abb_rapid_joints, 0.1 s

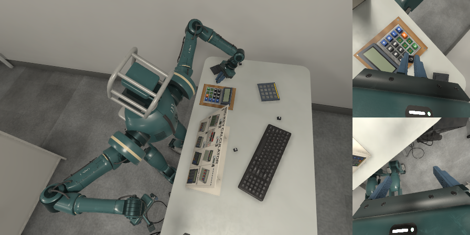R joints 25 113 -15 133 -66 85 -146, 277 -365 186, 0 0 -100, 0 -100 0, 110. L joints 43 123 -72 109 127 -88 36, 134 493 103, -32 -44 -84, -83 56 3, 15. Torso joints 265. Base. Camera 489 -236 1134, -36 30 -88, 79 60 -12
T_ROB_R: MoveAbsJ [25.3,113.0,-14.5,132.8,-66.5,84.8,-146.1], vmax, fine, tool0;
T_ROB_R: g_MoveTo 110.0;
T_ROB_L: MoveAbsJ [43.2,123.4,-72.0,109.3,127.0,-88.2,36.4], vmax, fine, tool0;
T_ROB_L: g_MoveTo 15.3;
Set_torso [264.7];
Set_base [0.0,0.0,0.0];

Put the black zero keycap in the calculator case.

T_ROB_R: MoveAbsJ [25.4,112.9,-14.6,132.8,-66.5,84.8,-146.1], vmax, fine, tool0;
T_ROB_L: MoveAbsJ [47.2,132.0,-83.0,117.7,133.6,-74.3,49.1], vmax, fine, tool0;
T_ROB_L: g_MoveTo 12.4;
Set_base [-0.2,0.2,0.0];
